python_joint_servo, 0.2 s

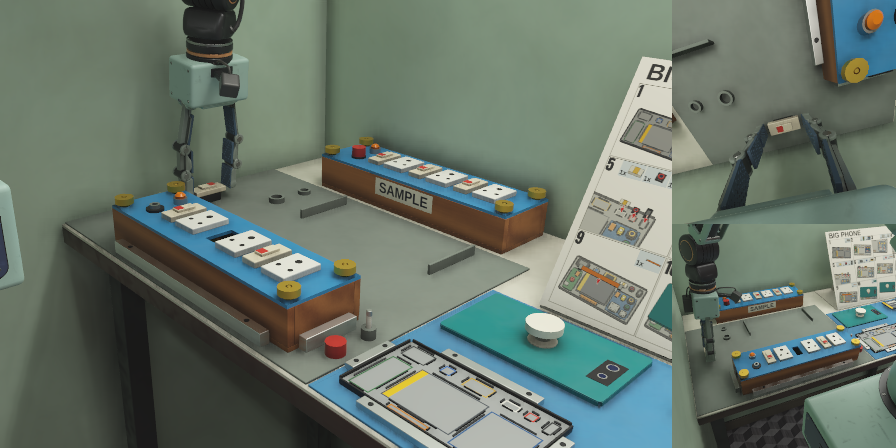R joints -18 49 12 95 -7 34 -59, 502 264 841, 0 10 -99, -100 0 0, 62. Torso joints 392. Base. Camera -69 -619 1200, 64 67 -38, 73 -68 2
arm.servo_j([-0.307, 0.856, 0.211, 1.663, -0.117, 0.591, -1.031])
arm.gripper.move(0.062)
torso.move(0.392)
base.move(0.000, 0.000, 0.000)

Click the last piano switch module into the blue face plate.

arm.gripper.move(0.044)
